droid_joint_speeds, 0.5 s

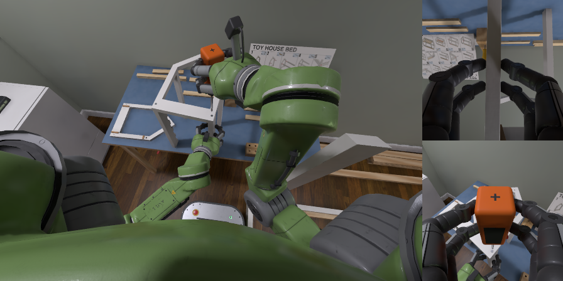R joints -40 -20 78 112 47 -138 141, 414 48 539, 74 49 -46, 57 -82 3, 34, tips 19 -22 144, 18 28 147, -18 27 146, -18 -24 144. L joints -48 -42 29 128 -15 -83 -25, 411 48 244, 85 -7 -52, 9 100 0, 16, tips 19 17 146, 18 -16 146, -18 -16 146, -18 16 146. Torso joints 748. Base. Camera 92 8 813, 44 6 -90, 13 -99 0

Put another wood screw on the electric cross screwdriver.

[0.00, 0.00, 0.00, 0.00, 0.00, 0.00, 0.00, 0.85, 0.000, 0.000, 0.000, 0.000, 0.000, 0.000, 0.000, 0.000, 0.000, 0.000, 0.000, 0.000, 0.00, 0.00, 0.00, 0.00, 0.00, 0.00, 0.00, 0.66, 0.000, 0.021, 0.002, 0.000, -0.029, 0.001, 0.000, -0.025, 0.000, 0.000, 0.026, 0.000, 0.000, 0.000, 0.000, 0.000]
